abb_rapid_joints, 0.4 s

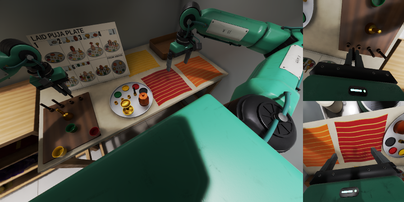R joints 102 81 -91 125 -82 98 -135, 430 -398 907, 0 0 -100, 0 100 0, 110. L joints 93 37 -91 98 -87 91 -119, 599 159 859, 0 0 -100, 1 100 0, 9. Torso joints 483. Base. Head -32 57. Camera 113 -37 1260, 46 -29 -84, -53 -85 0
T_ROB_R: MoveAbsJ [102.3,80.6,-90.6,124.7,-81.7,98.3,-135.3], vmax, fine, tool0;
T_ROB_R: g_MoveTo 110.0;
T_ROB_L: MoveAbsJ [93.5,37.0,-90.8,98.4,-87.3,90.8,-119.1], vmax, fine, tool0;
T_ROB_L: g_MoveTo 9.0;
Set_torso [482.6];
Set_base [0.0,0.0,0.0];
Set_head [-31.8,57.1];

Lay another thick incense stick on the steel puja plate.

T_ROB_L: MoveAbsJ [93.9,29.3,-90.3,99.6,-86.6,91.0,-110.3], vmax, fine, tool0;
T_ROB_L: g_MoveTo 6.6;
Set_base [0.1,0.1,0.0];
